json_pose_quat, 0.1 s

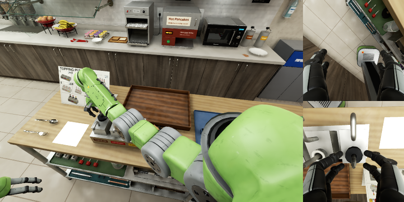R 676 -89 199, 0 0 -100, 69 72 0, 51, tips 18 -33 146, 18 34 146, -18 33 146, -18 -33 147. L 470 319 189, 0 0 -100, 0 -100 0, 126, tips 18 74 147, 18 -74 147, -18 -74 147, -18 74 147. Base. Head -35 45. Camera 102 -46 800, 58 -41 -71, -57 -82 0
{"right": {"position": [0.676, -0.089, 0.199], "rotation": [0.000, 0.373, 0.928, -0.002], "gripper": 0.051, "thumb": [0.018, -0.033, 0.146], "index": [0.018, 0.034, 0.146], "middle": [-0.018, 0.033, 0.146], "ring": [-0.018, -0.033, 0.147]}, "left": {"position": [0.470, 0.319, 0.189], "rotation": [0.001, -1.000, 0.000, 0.000], "gripper": 0.126, "thumb": [0.018, 0.074, 0.147], "index": [0.018, -0.074, 0.147], "middle": [-0.018, -0.074, 0.147], "ring": [-0.018, 0.074, 0.147]}, "base": [0.000, 0.000, 0.000], "head": [-0.611, 0.785]}

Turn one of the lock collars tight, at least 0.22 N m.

{"right": {"position": [0.676, -0.088, 0.197], "rotation": [0.000, 0.236, 0.972, -0.002], "thumb": [0.018, -0.034, 0.147]}}
